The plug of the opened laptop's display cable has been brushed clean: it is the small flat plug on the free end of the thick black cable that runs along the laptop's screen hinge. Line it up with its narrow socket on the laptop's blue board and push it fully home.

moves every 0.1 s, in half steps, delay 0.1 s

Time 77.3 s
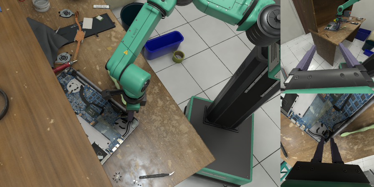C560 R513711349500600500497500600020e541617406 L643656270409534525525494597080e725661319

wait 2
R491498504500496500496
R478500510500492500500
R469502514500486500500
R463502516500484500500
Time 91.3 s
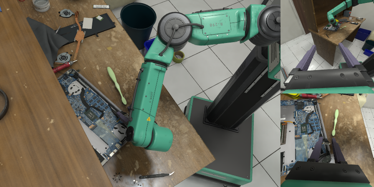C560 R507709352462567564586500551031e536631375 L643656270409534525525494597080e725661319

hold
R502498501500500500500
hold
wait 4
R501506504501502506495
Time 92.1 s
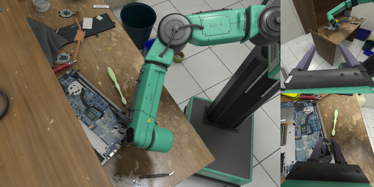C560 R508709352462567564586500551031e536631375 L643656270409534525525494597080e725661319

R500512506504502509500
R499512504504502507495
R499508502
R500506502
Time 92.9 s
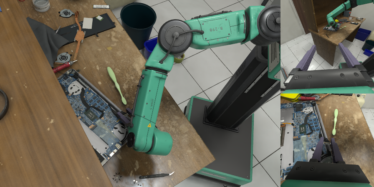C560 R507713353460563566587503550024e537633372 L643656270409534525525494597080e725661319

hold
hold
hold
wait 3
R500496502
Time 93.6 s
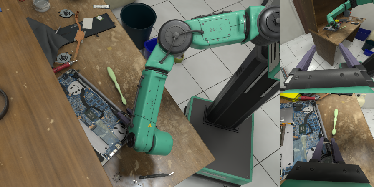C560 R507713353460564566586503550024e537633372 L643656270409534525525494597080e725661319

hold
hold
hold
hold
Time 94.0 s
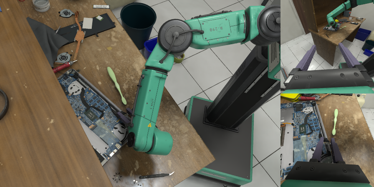C560 R507713353460564566586503550024e537633372 L643656270409534525525494597080e725661319

R502498501500500500495
hold
R502498501500500500495
hold
R500500500500500500495
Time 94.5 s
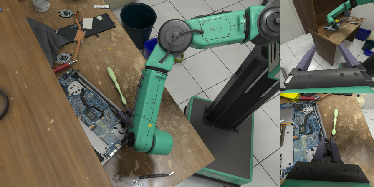C560 R507713353460564566586503550018e537633372 L643656270409534525525494597080e725661319

hold
hold
hold
R502496501
R500494502500498500500
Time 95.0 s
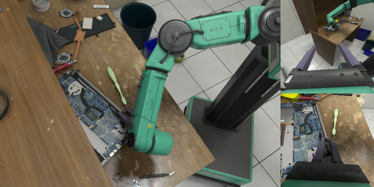C560 R507713352460563566586502550018e537633372 L643656270409534525525494597080e725661319

R496492499502492500500
R489494499502482501500
R484496496504472501500
R482496494504468501500
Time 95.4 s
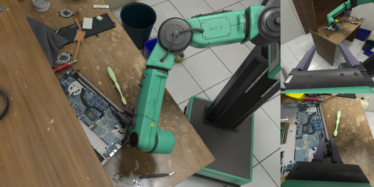C560 R505712352452562562579501561018e537632374 L643656270409534525525494597080e725661319

R484498494504470501500
R488500495504476501500
R493500498502484501500
R496500499500490502500
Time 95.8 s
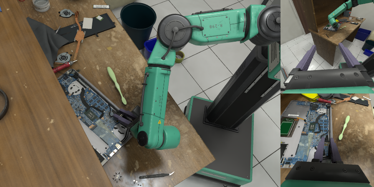C560 R502712350441560554568500574018e536632375 L643656270409534525525494597080e725661319

hold
R500498500
hold
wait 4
R501500496501498504506
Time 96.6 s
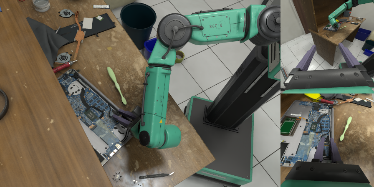C560 R501712350439560553566500575018e536631376 L643656270409534525525494597080e725661319

R500502492501496506500
R500502492501496506500
R499502496499498504500
R500502500499500502500
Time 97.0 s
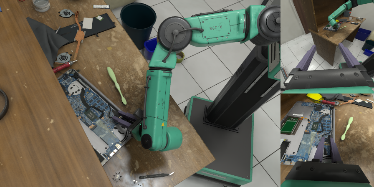C560 R501713348436557552564502577018e537633374 L643656270409534525525494597080e725661319

hold
R502500501
R504500501
hold
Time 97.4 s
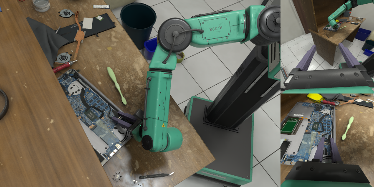C560 R501713349436557552564502577018e537633374 L643656270409534525525494597080e725661319

R504500501502500500500
R502500501501500498500
R502500501501500496500
R500500502
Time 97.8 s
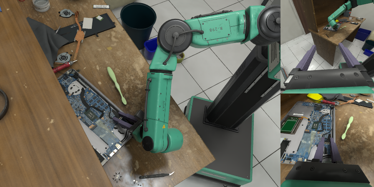C560 R502713348436557552564501577018e537633373 L643656270409534525525494597080e725661319

R500500502500500498500
R500500502500500498500
R500500502500500498500
R500502502500500498500
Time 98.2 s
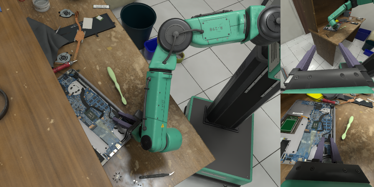C560 R502714348438558552564500577018e537633373 L643656270409534525525494597080e725661319

hold
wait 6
R500500502500500500510
R500498502500500500504
hold
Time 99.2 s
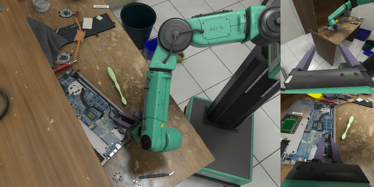C560 R502714348438558552564500577018e537633373 L643656270409534525525494597080e725661319

hold
R502498501498500499500
R502494501491502490500
R500490502485504483506
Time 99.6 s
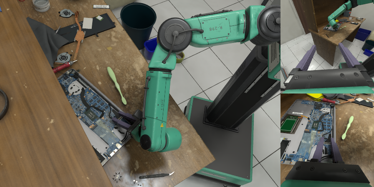C560 R502714348439560551564500577022e536632375 L643656270409534525525494597080e725661319

R500482502486504487500
R506474499491502490518
R511460493494500491500
R512446491491500490510
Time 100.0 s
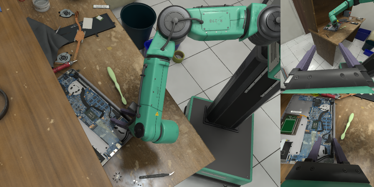C560 R502710348446569547566500575040e536628380 L643656270409534525525494597080e725661319

R515434488489500488500
R516430490491500488500
R515440492494502491500
R511456495497502495500
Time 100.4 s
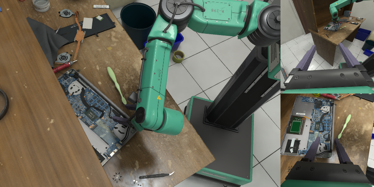C560 R505697345452577542565500576050e536623387 L643656270409534525525494597080e725661319

R505476497
hold
hold
hold
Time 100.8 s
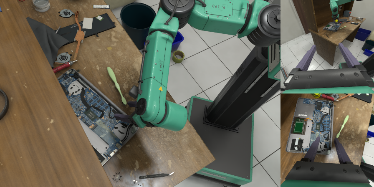C560 R506691344454579541566500575050e536622389 L643656270409534525525494597080e725661319

hold
hold
R502498501
hold
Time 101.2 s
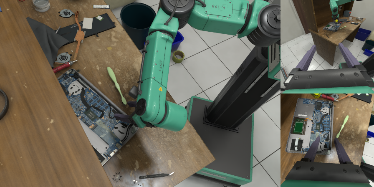C560 R506691344454579541566500575050e536622389 L643656270409534525525494597080e725661319

hold
hold
hold
hold
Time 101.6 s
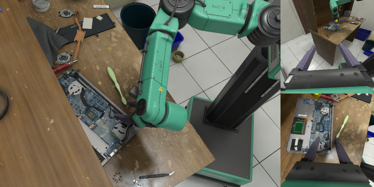C560 R506691344454579541566500575050e536622389 L643656270409534525525494597080e725661319

done
